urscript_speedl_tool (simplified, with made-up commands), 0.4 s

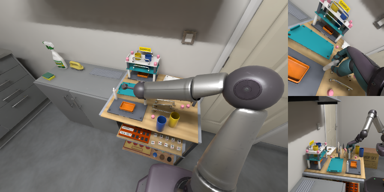R 13 554 488, 2 99 11, 29 -11 95, 9, tips 17 33 124, 26 61 127, 6 53 124, -10 44 55, -22 42 51. Base. Camera 1516, 0 75 66, 100 0 0

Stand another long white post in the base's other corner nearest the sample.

speedl(in_tool([0.000, 0.001, 0.010, 0.00, 0.00, 0.00]), a=5)
rq_move(254)
set_thumb([0.000, 0.006, -0.003])
set_index([-0.002, -0.001, -0.001])
set_middle([0.000, -0.005, -0.001])
set_ring([0.000, 0.000, 0.000])
set_little([0.000, 0.000, 0.000])
set_base([0.000, 0.000, 0.000])
